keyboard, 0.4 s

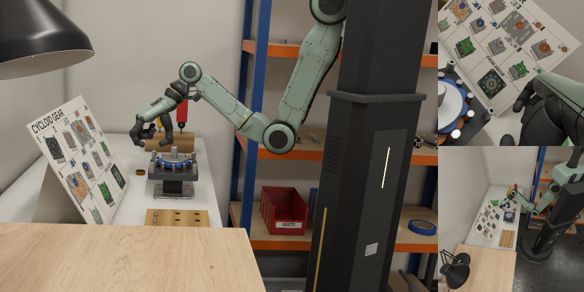R -186 378 1343, -1 100 -2, -92 -1 -39, 26, tips 22 24 129, 22 88 131, 8 52 89, -14 48 79. Base. Camera 487, 2 26 97, 100 -7 0

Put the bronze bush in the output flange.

> a37 f53 w46 e7 l1
